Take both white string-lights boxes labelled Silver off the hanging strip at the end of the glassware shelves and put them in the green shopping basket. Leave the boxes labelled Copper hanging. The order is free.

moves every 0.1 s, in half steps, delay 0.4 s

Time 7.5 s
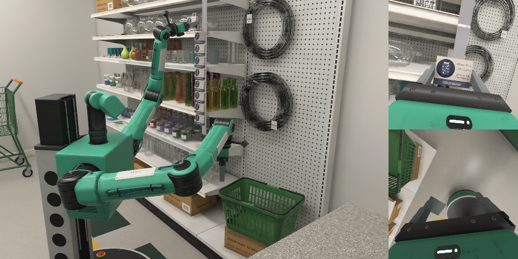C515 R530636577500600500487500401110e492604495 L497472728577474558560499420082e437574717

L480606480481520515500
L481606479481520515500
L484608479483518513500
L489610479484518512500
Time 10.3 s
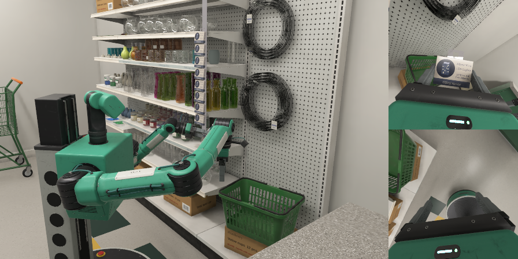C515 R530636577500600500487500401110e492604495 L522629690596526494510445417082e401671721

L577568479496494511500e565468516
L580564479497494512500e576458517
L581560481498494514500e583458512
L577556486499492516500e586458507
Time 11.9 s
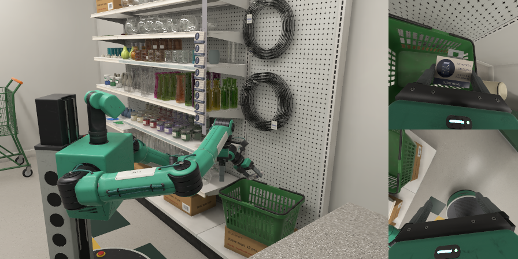C515 R530636577500600500487500401110e492604495 L590684676565576507556458429082e469672698

L532518506496494534500
L525514506496496528500
L518510504497496522500
L508504504498498514500
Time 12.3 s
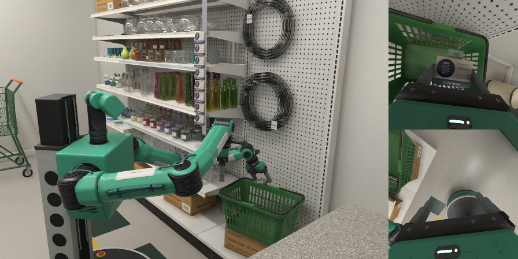C515 R530636577500600500487500401110e492604495 L600691676541591507569474432082e487664684

hold
hold
hold
hold
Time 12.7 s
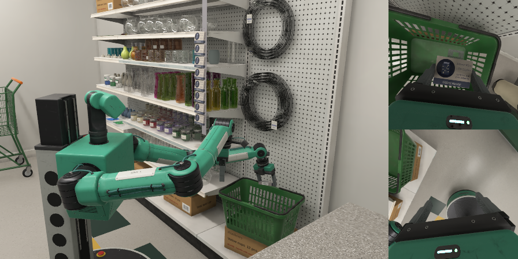C515 R530636577500600500487500401110e492604495 L604694677524597505574485435082e498654673

hold
hold
L497494500
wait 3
Le503492500
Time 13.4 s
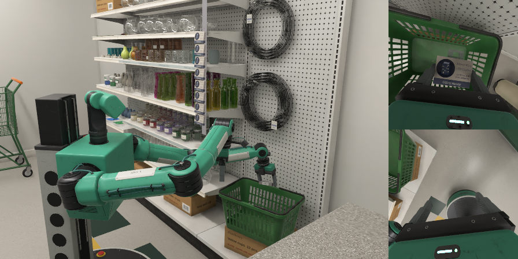C515 R530636577500600500487500401110e492604495 L604694677524597506574485435082e498654673

Le503478513
Le502470519
L496498498e502468519
Le504470515
Le504468512
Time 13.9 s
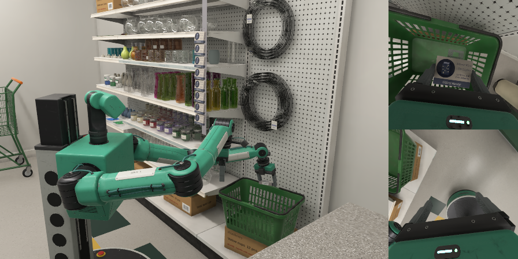C515 R530636577500600500487500401110e492604495 L604694677524597506574485434082e498652675

L498496497e506468508
Le506468505
L498498497e510466503
Le508466501
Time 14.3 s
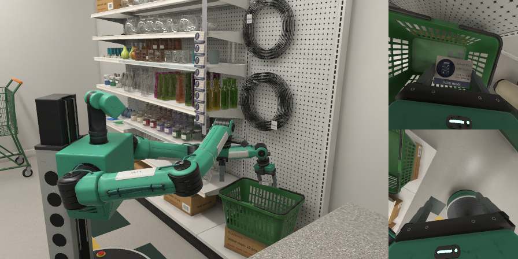C515 R530636577500600500487500401110e492604495 L604694677524597506574485435082e497645680

Le507468500
L496496498e508468497
Le508468494
L496496498500500503500e510468487
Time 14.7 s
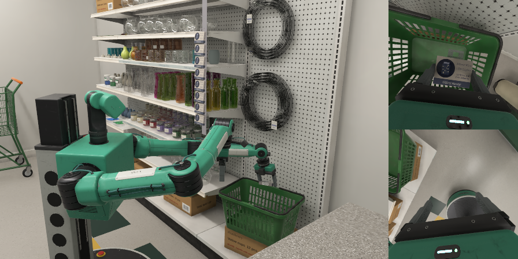C515 R530636577500600500487500401110e492604495 L604694677524597506574485435082e497637683

L496498498e509472485
L498496497500500500500e509470488
Le510470487
L497496500e509472485
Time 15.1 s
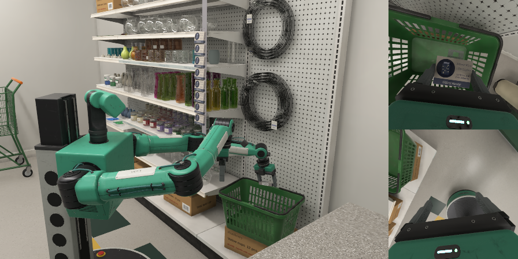C515 R530636577500600500487500401110e492603495 L604694677524597506574485435082e498629683

Re501500502 L496498498e510474480
Le511472479
L496498498e511478479
L497498500e513480475
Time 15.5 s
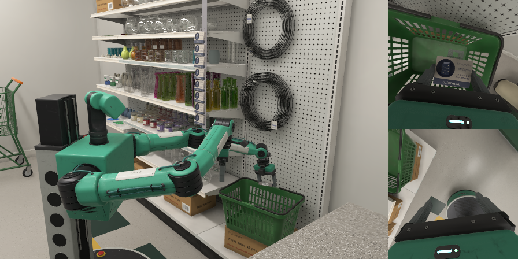C515 R530636577500600500487500401110e492604495 L604694677524597506575486435082e499622682

Le514480472
Le514482472
hold
hold
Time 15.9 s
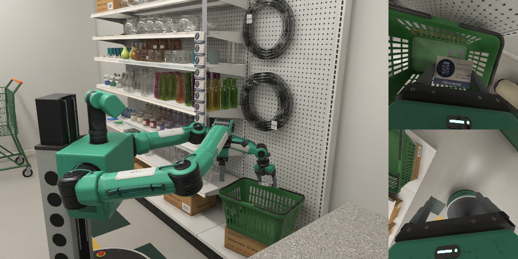C515 R530636577500600500487500401110e492604495 L604694677524597506574485435082e501615678

hold
R497500500 L496500498
R498510497e501516502 L496508498e505518491
R498524497e501530502 L497522500e504532489
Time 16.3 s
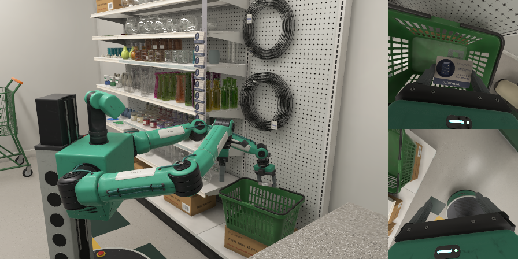C515 R530636577500600500487500401110e492604495 L604694677524597506574485435082e502612675

R499538498e501542502 L497536500e504548492
R499546498e501550502 L497546500e505556494
R497554500e503554500 L497552500e505562494
R497548500e501550502 L499546498e505558494
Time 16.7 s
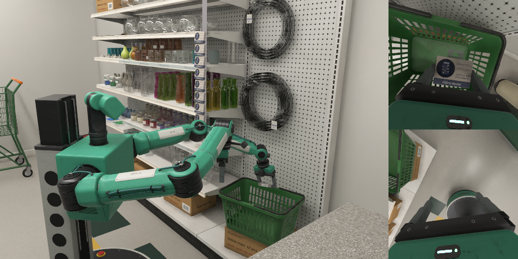C515 R530639577500600500487500401110e492607495 L604697677524597506574485435082e502614675

R499542498e501546502 L497540500e505552494
R499538498e501542502 L496536498e504550495
R499540498e501544502 L496536498e504550495
R497540500e501546502 L497540500e505552494
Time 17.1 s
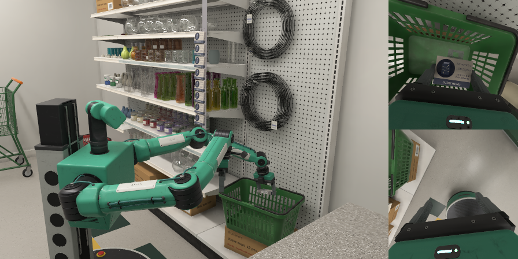C515 R530651577500600500487500401110e492617494 L604709677524597506574485435082e502625675

R497538500e501542502 L497536500500500500500e505550494
R499536498e501540502 L497534500e504548495
R498530497e501538502 L497528500e504544495
R499520498e500532503 L497520500e502536496
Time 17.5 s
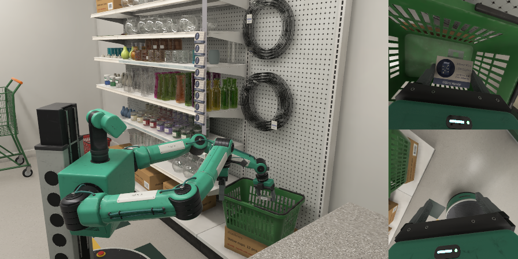C515 R530660577500600500487500401110e492627494 L604718677524597506574485435082e502635675

R497506500
R497498500
hold
hold
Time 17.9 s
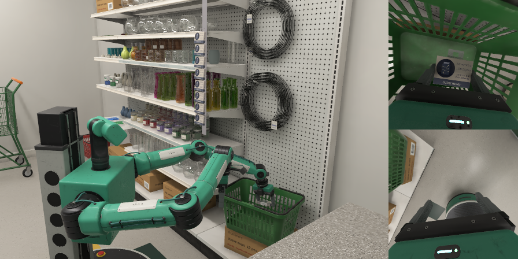C515 R530667577500600500487500401110e492635495 L604725677524597506574486435082e502642675

hold
L496520505e501530502
L494546512499500498500e499552511
L492574519498500497500e496572518
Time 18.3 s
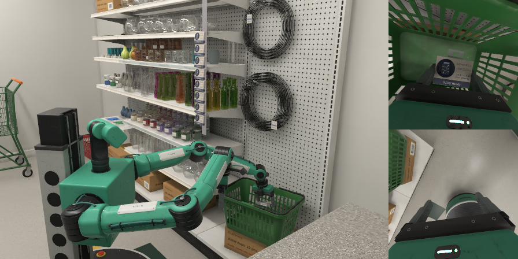C515 R530667577500600500487500401110e492635495 L604725677524597506574486435082e502642675

L493586518e495588509
Re501502502 L494594512e501590492
L495590506499502498500e503578475
L496566501e504558469
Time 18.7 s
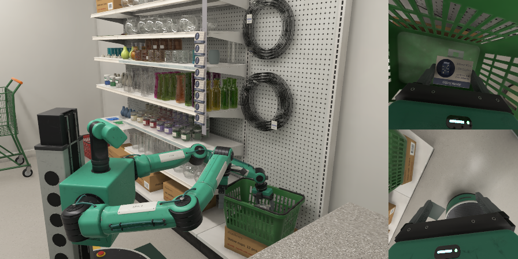C515 R530667577500600500487500401110e492635495 L603735680525597505574484435082e501651678

L497552500
L499534498
L496522498502498499515
L496510498
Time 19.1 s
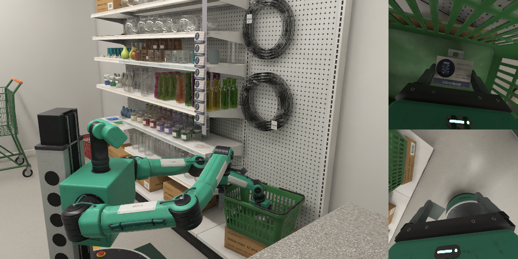C515 R530667577500600500487500401110e492634495 L602755682525597504574483434082e501667675

hold
hold
hold
hold
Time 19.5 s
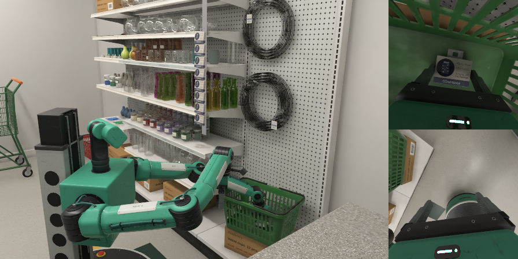C515 R530667577500600500487500401110e492635495 L602761682526597505574483435097e502672672

L499472498
L499444498
L497416500
L496404501
L497392500e494434525
Re500502500 L499390498e494436515
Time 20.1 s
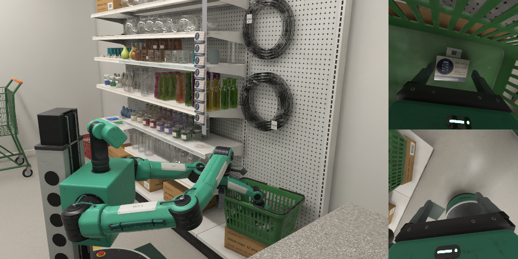C515 R530667577500600500487500401110e492635495 L603758682526596505574483435097e501668675

L499390498
L497392500500502500500
L497392500504504495500
L497390500510508490500
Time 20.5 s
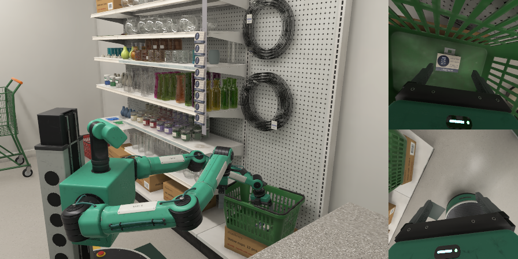C515 R530667577500600500487500401110e492634495 L603736682526596505574483435097e499652682

L488390501515510483500
L480392503519510478500e455458553
L468396504520508477500
L461400505521506479500
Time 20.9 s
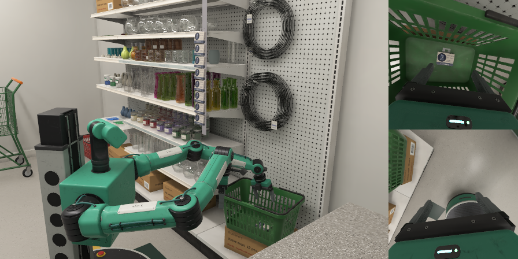C515 R530667577500600500487500401110e492634495 L602713682529596506572483433097e494639688

L454400505523506477500e443476551
L448406507523504477513
L443408508521502479500
L441408505521502479500
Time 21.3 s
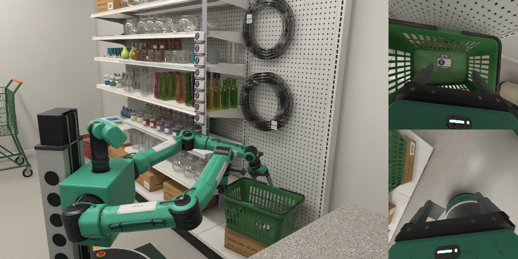C515 R530667577500600500487500401110e492635495 L597690683545588517564482426097e482629701

L438412508521502479500
L436414509520500480500e449494532
L435414510520498480500e449494529
L433412511520498480500e452502527
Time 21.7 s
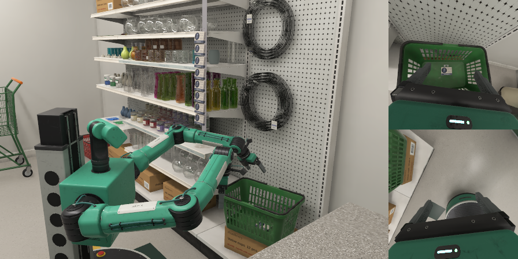C515 R530667577500600500487500401110e492634495 L585669685560574530559485421110e468626712

L431414512519498483500e454508525
L434414513519498483500e457508523
L434414513518498481500
L433414514518496481500
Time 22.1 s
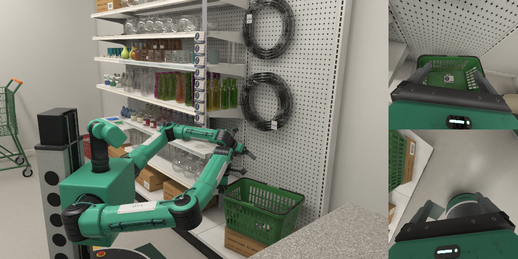C515 R530667577500600500487500401110e492635495 L571649687571558540557488419110e455626720

L431414515519496483500
L433412514518496484500
L434410516515496483500
L434410516517496482500
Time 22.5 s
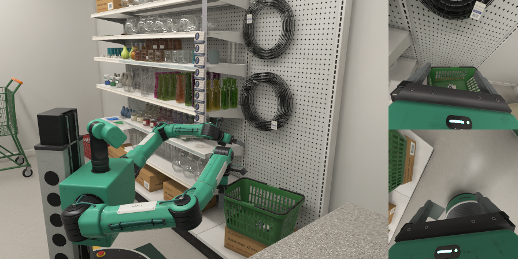C515 R530667577500600500487500401110e492635495 L556631690578541548556491418110e445629725

L435410517516496485500
L438410518515496486500
L439408519513496485500
L439406519513498485500
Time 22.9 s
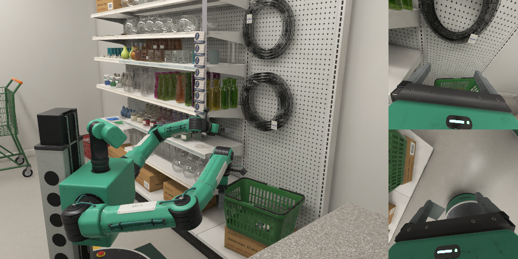C515 R530667577500600500487500401110e492635495 L541611693581523554557493418110e439634728

L443408518515498486500e497508502
L443406521515496486500e503506500
L446406522512496486500e503496498
L447402520510498487500
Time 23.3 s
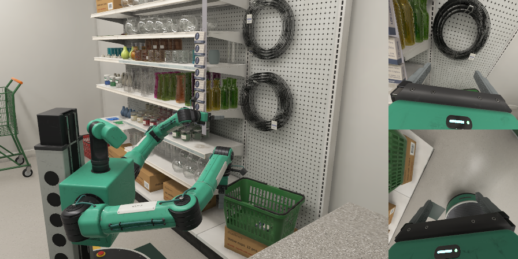C515 R530667577500600500487500401110e492635495 L527591697581508558558496419110e435635729

L450400521511498489500
L453400524510496490500
L456402524509498488500
L456400524509498488500e515478491
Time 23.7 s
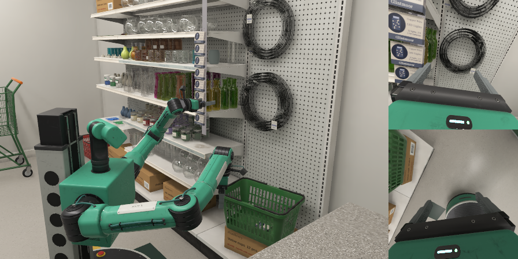C515 R530667577500600500487500401110e492635495 L515571702580494559559498420110e435635729

L460400526508498491500e522470486
L467400526507498492500
L467398526507498492500
L470398526505498494500e520454477
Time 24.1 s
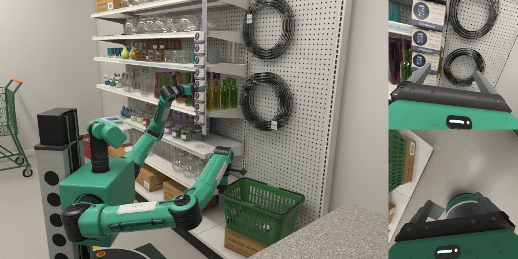C515 R530667577500600500487500401110e492635495 L505549708579484560560499420110e437629727

L474398528505500494500
L478398527505500494500
L479398529e525444463
L482404526503500498500
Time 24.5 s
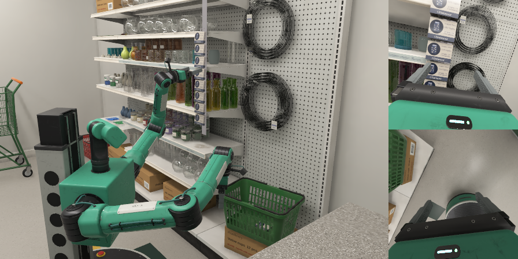C515 R530667577500600500487500401110e492635495 L498527714577478560561500421110e441619723

L490424520
L492442516
L495468506
hold
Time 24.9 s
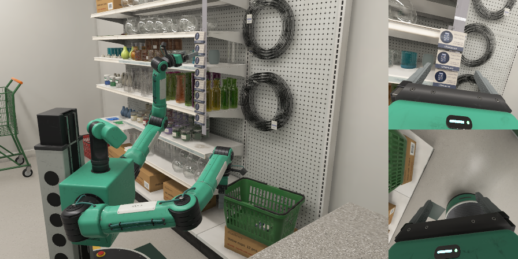C515 R530667577500600500487500401110e492635495 L494505721577474559561500421110e445606715

hold
hold
L496498498502500499500
L500496500
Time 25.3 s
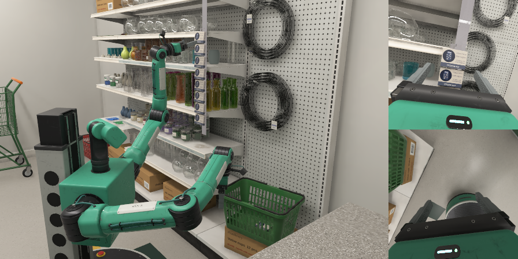C515 R530667577500600500487500401110e492635495 L493495724577474558561501420110e446600711

L512492509
L528486516500498497500
L540480525
L546478530
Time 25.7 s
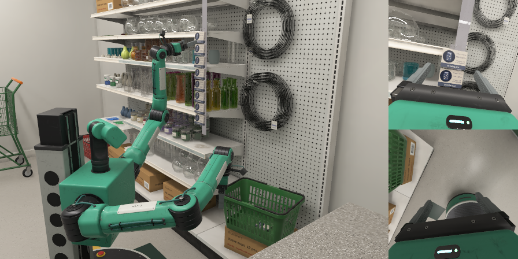C515 R530667577500600500487500401110e492635495 L493495724577473558561501421110e446601711

L541480527
L534482524e504488489
L526486520
L517490515
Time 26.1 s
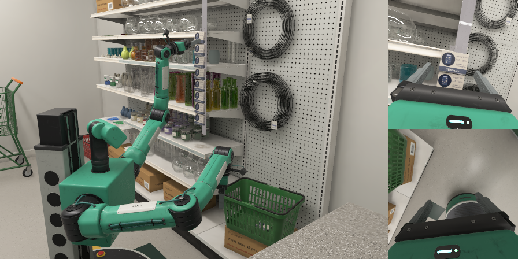C515 R530667577500600500487500401110e492635495 L500492730576472559561500421110e448598708

L508494507
hold
hold
L496496495502500499465
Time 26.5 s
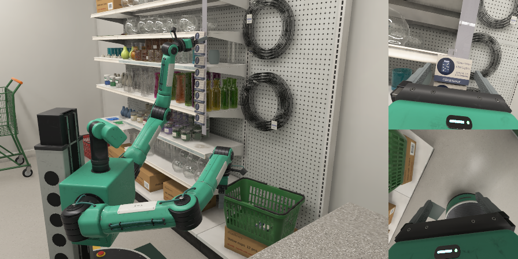C515 R530667577500600500487500401110e492635495 L508490735576472559562500421110e449596706

hold
hold
hold
hold
